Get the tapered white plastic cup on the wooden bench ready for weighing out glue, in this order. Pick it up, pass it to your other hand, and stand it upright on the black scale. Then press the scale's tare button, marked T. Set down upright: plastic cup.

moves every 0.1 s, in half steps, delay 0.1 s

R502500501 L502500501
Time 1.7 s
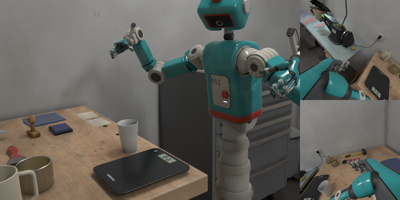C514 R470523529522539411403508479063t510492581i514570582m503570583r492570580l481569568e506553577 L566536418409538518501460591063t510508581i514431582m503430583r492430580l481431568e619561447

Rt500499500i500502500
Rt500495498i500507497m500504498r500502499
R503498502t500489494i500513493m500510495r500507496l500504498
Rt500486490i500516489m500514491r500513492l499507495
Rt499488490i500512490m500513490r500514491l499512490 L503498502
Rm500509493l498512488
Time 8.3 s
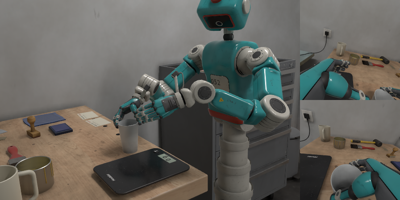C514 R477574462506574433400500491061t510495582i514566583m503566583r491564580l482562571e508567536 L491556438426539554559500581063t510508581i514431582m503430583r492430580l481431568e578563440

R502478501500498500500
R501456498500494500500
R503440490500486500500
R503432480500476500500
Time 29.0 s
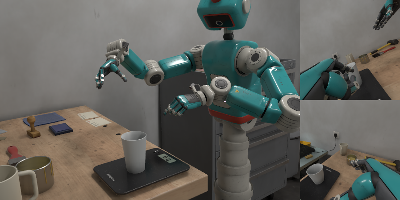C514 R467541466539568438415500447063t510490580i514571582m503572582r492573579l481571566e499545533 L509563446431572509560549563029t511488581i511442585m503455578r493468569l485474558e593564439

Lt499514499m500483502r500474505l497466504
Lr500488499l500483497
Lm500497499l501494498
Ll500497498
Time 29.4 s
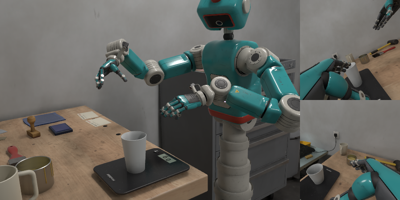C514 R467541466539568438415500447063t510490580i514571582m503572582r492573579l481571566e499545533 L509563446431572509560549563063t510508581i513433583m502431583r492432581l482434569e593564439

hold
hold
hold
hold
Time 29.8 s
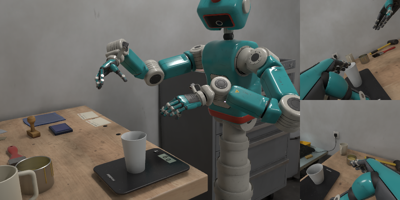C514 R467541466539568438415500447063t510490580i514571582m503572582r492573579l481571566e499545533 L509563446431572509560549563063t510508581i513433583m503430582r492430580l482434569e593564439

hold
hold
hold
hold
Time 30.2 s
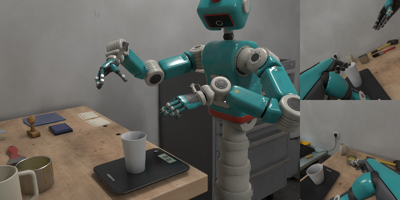C514 R467541466539568438415500447063t510490580i514571582m503572582r492573579l481571566e499545533 L509563446431572509560549563063t510508581i513433583m503430582r492430580l482434569e593564439

done
